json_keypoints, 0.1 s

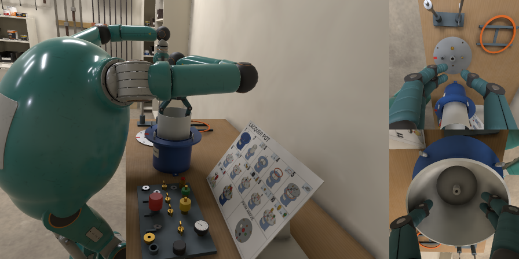R 366 -107 217, 4 -1 -100, -81 58 -4, 92, tips 0 -50 147, 12 59 147, -12 58 147. L 541 176 306, 0 0 -100, 80 -59 0, 24, tips 0 21 146, 12 -20 147, -12 -19 147. Base. Camera -352 -773 561, 73 57 -37, 64 -76 9
{"right": {"points": [361.1, -105.5, 336.9, 411.4, -139.6, 219.3, 320.4, -75.0, 214.7], "thumb": [0.0, -50.3, 147.0], "index": [11.5, 58.8, 147.2], "middle": [-11.5, 58.1, 147.4]}, "left": {"points": [540.4, 175.5, 425.9, 558.5, 162.7, 305.9, 523.1, 188.8, 305.8], "thumb": [0.0, 21.3, 145.6], "index": [11.5, -20.0, 146.8], "middle": [-11.5, -19.5, 146.7]}, "base": [0.0, 0.0, 0.000]}

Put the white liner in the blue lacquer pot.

{"right": {"points": [361.3, -106.7, 290.9, 425.7, -150.5, 174.0, 306.7, -66.0, 168.0], "thumb": [0.0, -86.9, 134.4], "index": [11.5, 96.8, 129.1], "middle": [-11.5, 96.1, 129.6]}, "left": {"points": [540.4, 175.5, 426.0, 558.5, 162.6, 306.0, 522.9, 188.9, 306.0], "thumb": [0.0, 21.6, 145.7], "index": [11.5, -19.7, 146.9], "middle": [-11.5, -19.8, 146.8]}, "base": [0.0, -0.1, 0.000]}
